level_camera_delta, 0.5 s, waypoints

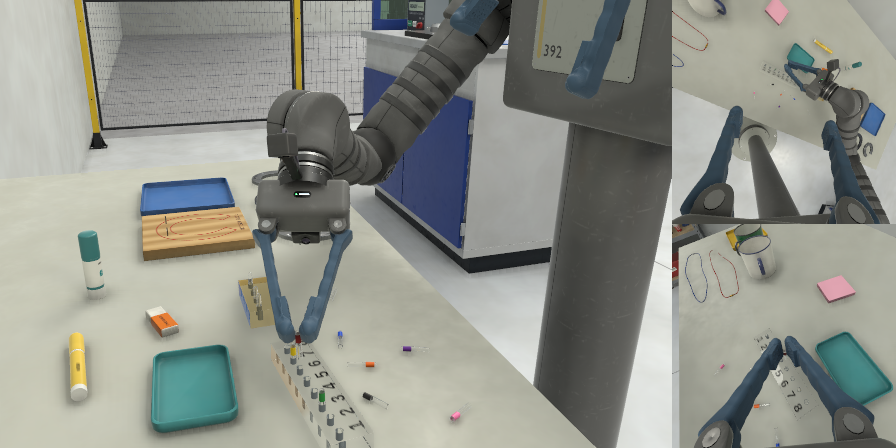R -38 309 523, -2 64 -76, -100 1 4, 4. L 161 45 547, -43 90 5, -54 -30 79, 124. Camera 1202, 0 36 93, 100 0 0

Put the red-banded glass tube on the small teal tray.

R408509541557519491498 L500500500
